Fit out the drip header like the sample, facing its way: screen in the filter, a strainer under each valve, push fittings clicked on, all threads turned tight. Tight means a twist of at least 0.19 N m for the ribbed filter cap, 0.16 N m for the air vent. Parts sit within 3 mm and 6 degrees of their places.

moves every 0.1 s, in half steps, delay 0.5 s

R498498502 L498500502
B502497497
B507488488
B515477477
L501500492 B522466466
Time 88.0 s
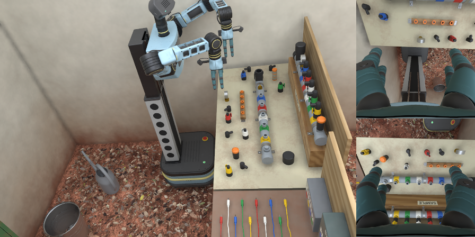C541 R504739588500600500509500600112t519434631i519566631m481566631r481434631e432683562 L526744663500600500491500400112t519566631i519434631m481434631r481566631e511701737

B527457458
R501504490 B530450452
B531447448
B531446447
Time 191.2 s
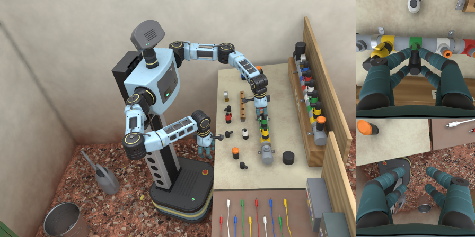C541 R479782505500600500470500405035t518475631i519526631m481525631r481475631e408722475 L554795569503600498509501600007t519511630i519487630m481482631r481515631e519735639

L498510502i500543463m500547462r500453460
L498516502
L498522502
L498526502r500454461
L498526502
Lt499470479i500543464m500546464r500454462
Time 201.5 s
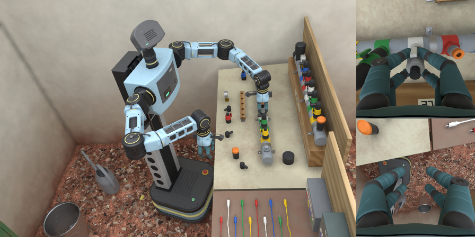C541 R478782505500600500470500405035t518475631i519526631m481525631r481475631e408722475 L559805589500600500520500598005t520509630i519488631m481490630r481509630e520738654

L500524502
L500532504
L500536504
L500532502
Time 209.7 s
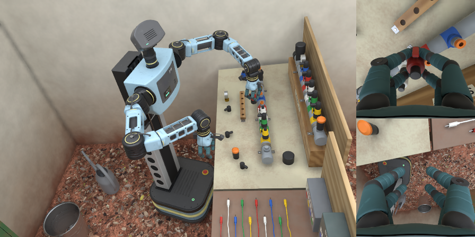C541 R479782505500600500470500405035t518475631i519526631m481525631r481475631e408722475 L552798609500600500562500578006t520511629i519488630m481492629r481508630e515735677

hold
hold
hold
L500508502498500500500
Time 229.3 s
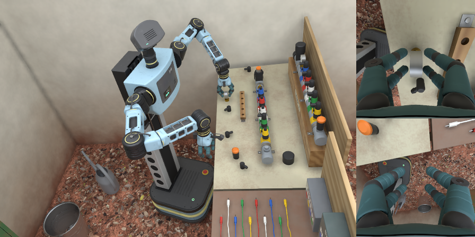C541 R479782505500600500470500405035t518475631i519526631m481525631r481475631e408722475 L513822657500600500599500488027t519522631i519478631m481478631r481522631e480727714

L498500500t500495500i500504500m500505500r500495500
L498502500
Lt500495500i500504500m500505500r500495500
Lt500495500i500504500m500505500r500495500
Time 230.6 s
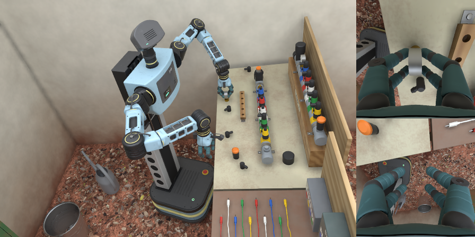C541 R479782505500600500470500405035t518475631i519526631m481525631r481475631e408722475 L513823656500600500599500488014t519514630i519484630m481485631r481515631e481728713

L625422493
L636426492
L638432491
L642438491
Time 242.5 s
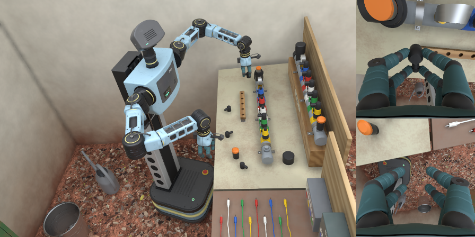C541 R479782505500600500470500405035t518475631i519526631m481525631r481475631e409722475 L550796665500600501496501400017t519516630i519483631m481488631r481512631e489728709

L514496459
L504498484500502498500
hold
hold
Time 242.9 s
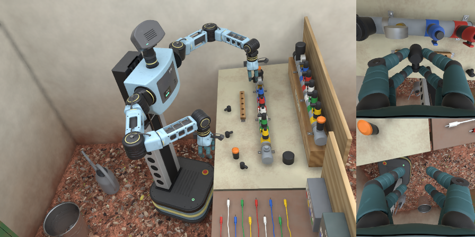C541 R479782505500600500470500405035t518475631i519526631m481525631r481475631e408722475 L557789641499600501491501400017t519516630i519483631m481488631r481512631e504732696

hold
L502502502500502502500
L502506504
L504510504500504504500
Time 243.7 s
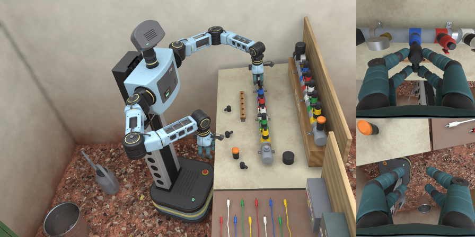C541 R479782505500600500470500405035t518475631i519526631m481525631r481475631e408722475 L561788631499600501488501401017t519516630i519483631m481488631r481512631e510733688

L498530500
L498522502
hold
hold
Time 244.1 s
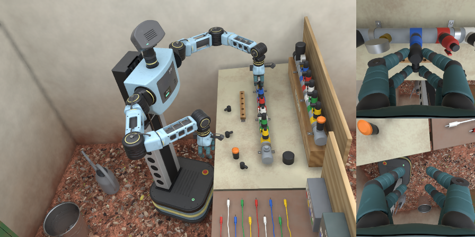C541 R479782505500600500470500405035t518475631i519526631m481525631r481475631e408722475 L562791632496600501486501401017t519516630i519483631m481488631r481512631e510734687

hold
hold
L498506502t500476488i500536478m500535475r500465476
L498508502t500469481i500545466m500543462r500457463
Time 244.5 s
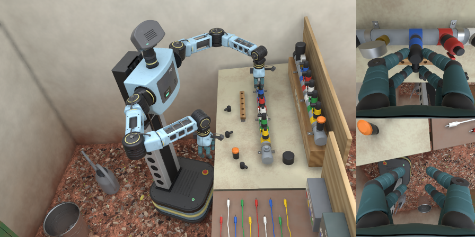C541 R479782505500600500470500405035t518475631i519526631m481525631r481475631e408722475 L562795631496600501486501401017t519516630i519483631m481488631r481512631e511735686

L498514502t500468481i500545465m500544461r500456462
L498520502
L500526502i500546464
L500530502
L500530502
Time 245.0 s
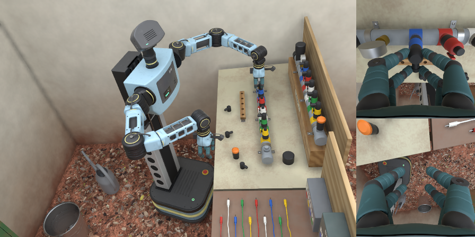C541 R479782505500600500470500405035t518475631i519526631m481525631r481475631e408722475 L561795631496600501486501401016t519516630i519484630m481489631r481512630e510735686

hold
hold
hold
L500516502
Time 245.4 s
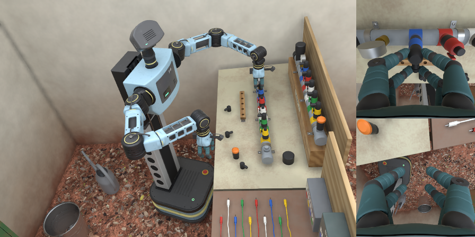C541 R478782505500600500470500405035t518475631i519526631m481525631r481475631e408722475 L561795631497600501486501401015t519515629i519484630m481489630r481512630e510735686

L500506502
L500500502
L500496502
L500496502
hold
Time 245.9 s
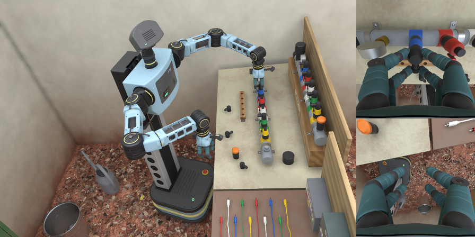C541 R478782505500600500470500405035t518475631i519526631m481525631r481475631e409722475 L561796631499600501486501401015t519515629i519484630m481489630r481511630e510736686

hold
Lt499475487i500538476m500536475r500464475
L500500502t500491497i500515495m500514494r500486494
Lt500501500i500499500m500499500r500501500
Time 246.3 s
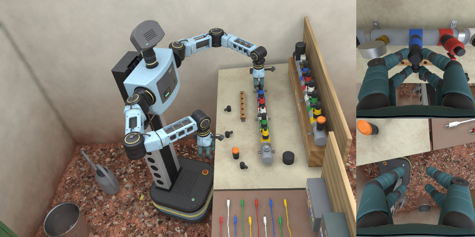C541 R479782505500600500470500405035t518475631i519526631m481525631r481475631e409722475 L561795631497600502486501401015t519515629i519484630m481489630r481512630e510735686

Lt500503500i500497500m500497500r500503500
Lt500504500i500495500m500495500r500504500
L500498500t500508501i500492500m500488500r500511500
L498480500t500508501i500494500r500512500
L492458499500496500500t499504501i500497500r500508500
L470434499500486498500m500497500r500503500
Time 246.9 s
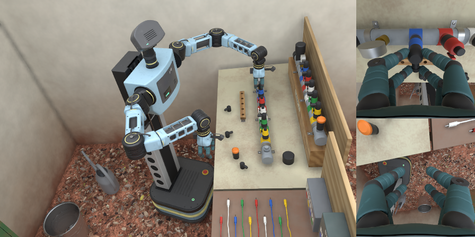C541 R479782505500600500470500405035t518475631i519526631m481525631r481475631e408722475 L561795631496600501486501401018t519517630i519482631m481488631r481513631e510735686

L444426498500472498500
L408456496500460498500
L384498498500452498500
L370542496500450498500
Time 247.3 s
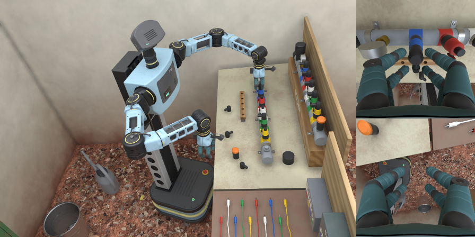C541 R479782505500600500470500405035t518475631i519526631m481525631r481475631e408722475 L562795631496600501486501401033t519524631i519475631m481478631r481522631e511735686

L368570496500450498500
L372586494500454500500
L376596495500456500500
L382604495498456500500
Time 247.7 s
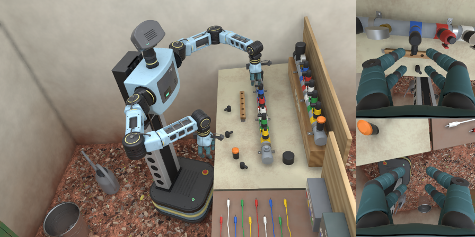C541 R479782505500600500470500405035t518475631i519526631m481525631r481475631e408722475 L555785631498600501498501400034t518525631i519475631m481475631r481525631e508732690

L388606494498458500500
L404602496498460500500
L424590496498466500500
L452562497498476500500
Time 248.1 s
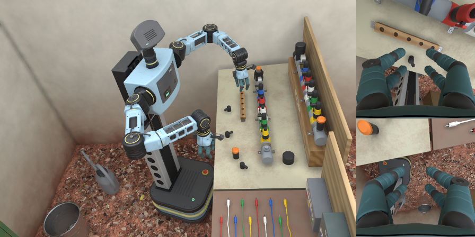C541 R479782505500600500470500405035t518475631i519526631m481525631r481475631e408722475 L535793630500600501525501403034t518525631i519475631m481475631r481525631e501733698

L474534499
hold
hold
hold
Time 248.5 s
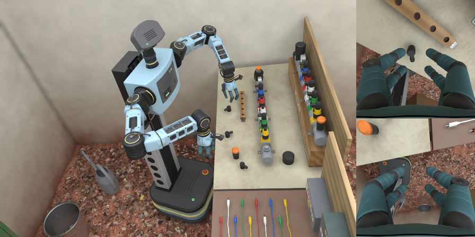C541 R479782505500600500470500405035t518475631i519526631m481525631r481475631e408722475 L518810629500600501547500412034t518525631i519475631m481475631r481525631e498737701

hold
hold
L500500502
hold
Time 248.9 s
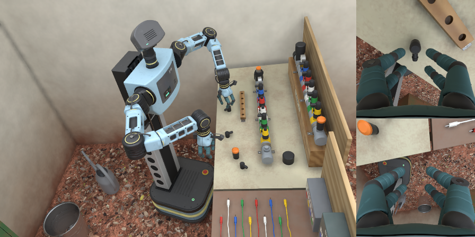C541 R479782505500600500470500405035t518475631i519526631m481525631r481475631e408722475 L512818629500600500556500417034t518525631i519475631m481475631r481525631e498740700

L500502502
L500500502
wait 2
L498512502t500497499i500503499m500504499r500497499
L496526500500502500500t500492498i500512497m500512497r500489497e507506491
L496540500t500497499i500504499m500505499r500496499e509510487
L496544500t500492498i500512497m500512497r500488497
L498540500t500503501i500495502m500495502r500504502
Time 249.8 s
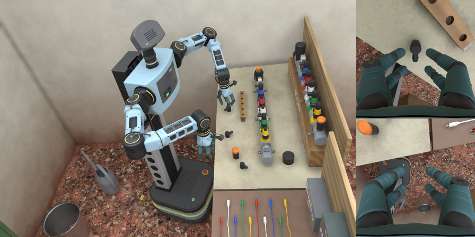C541 R479782505500600500470500405035t518475631i519526631m481525631r481475631e408722475 L512819629500600500556500417034t518525631i519475631m481475631r481525631e498740701

L498532502
L498520502i500493502m500492502
hold
hold
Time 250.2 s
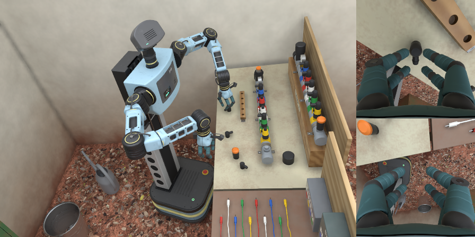C541 R479782505500600500470500405035t518475631i519526631m481525631r481475631e408722475 L512823629500600500555500417022t518520630i519481629m481482629r481519629e498740700

hold
hold
L498500500t500496500i500505500m500505500r500495500
L498502500
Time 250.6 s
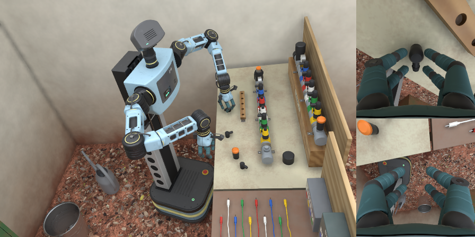C541 R479782505500600500470500405035t518475631i519526631m481525631r481475631e408722475 L512828629500600500555500417028t518522631i519478631m481478631r481522631e499742698

Lt500496500m500505500r500495500
Lt500496500i500505500m500505500r500495500
L498500500t500501500i500500501m500505500r500495500
Lt500501500m500505500r500495500
Lm500505500r500495500
L498496500i500502499m500501500r500499500
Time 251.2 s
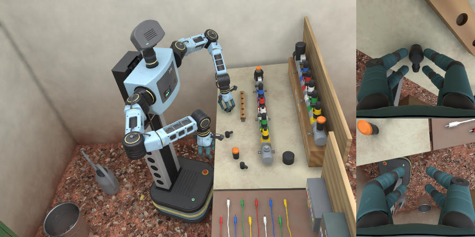C541 R479782505500600500470500405035t518475631i519526631m481525631r481475631e408722475 L511828629500600500555500417023t518520631i519480631m481480631r481520631e499743698

L502478500500504500500t500493498i500512496m500510496r500490496
L510456497500510500500t500487495i500521491m500519491r500481491
L531428489500518500500t500483493i500526487m500525486r500474486
L552408479500528500500t500489496i500518493m500517492r500482492
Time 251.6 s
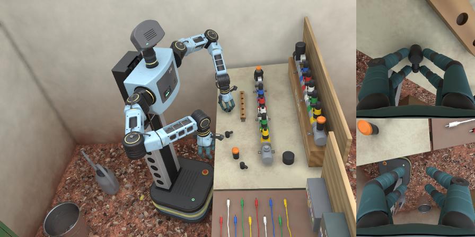C541 R479782505500600500470500405035t518475631i519526631m481525631r481475631e408722475 L511828629500600500555500417022t518519631i519481632m481485631r481515631e499743698

L574396470500534500500t500488496i500520492m500519491r500481491
L586394465500536500500t500487495i500522490m500521489r500478489
L595394462500536500500t500485494i500525488m500524488r500476487
L599396460500536500500
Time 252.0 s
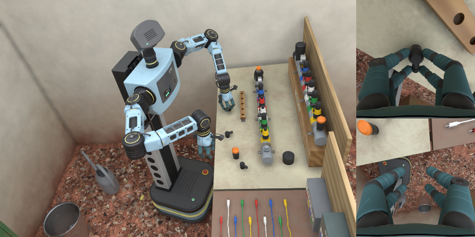C541 R479782505500600500470500405035t518475631i519526631m481525631r481475631e408722475 L512826629500600500554500416018t518518630i519484631m481487631r481513631e499742699

L601400459500538500500t500488495i500521490m500520490r500479489
L603404457500540500500t500486494i500524488m500522488r500477488
L609412455500542498500t500485494m500523487r500476487e548476429
L610426453500544498500
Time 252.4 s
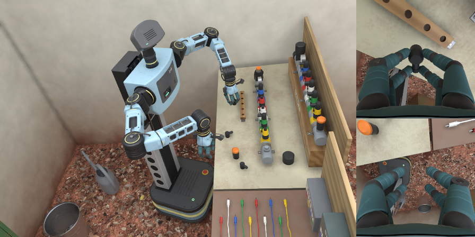C541 R479782505500600500470500405035t518475631i519526631m481525631r481475631e408722475 L522811625500600500539500408017t518517630i519484631m481488631r481513631e502738697

L599460460500542498500i500525488m500523488
L580494468500538498500
L550512481500528498500
L525512491
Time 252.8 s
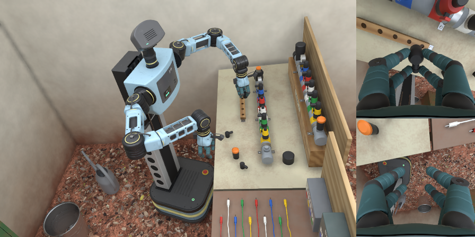C541 R479782505500600500470500405035t518475631i519526631m481525631r481475631e408722475 L539795618499600500519500402017t518517630i519484631m481488631r481512631e509736689

hold
Lt500490497i500518492m500516493r500483492
hold
hold
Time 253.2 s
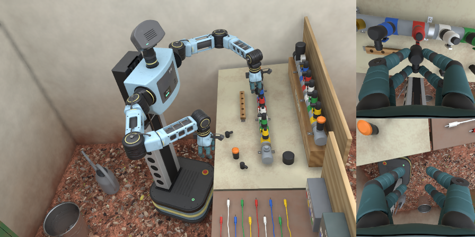C541 R479782505500600500470500405035t518475631i519526631m481525631r481475631e408722475 L555786611499600500496500400016t519517630i519484631m481488630r481512631e515734677

L502508502500500502500
L504516504501500506500
L504524504
L502528502
